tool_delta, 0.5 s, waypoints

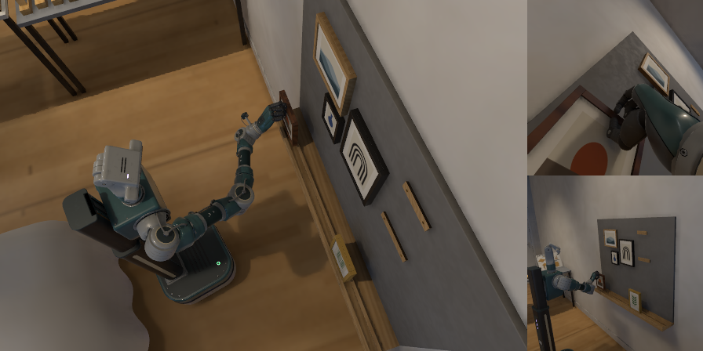R 11 1386 864, 96 8 28, 5 -99 13, 3, tips 18 33 107, 18 58 108, 7 44 63, -10 41 56, -22 42 51. Base. Camera 2326, -6 92 38, 100 7 0

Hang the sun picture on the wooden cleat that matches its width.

R486618492500500500497t501509495i502491495m500500500r500502499l500500500 B500500500
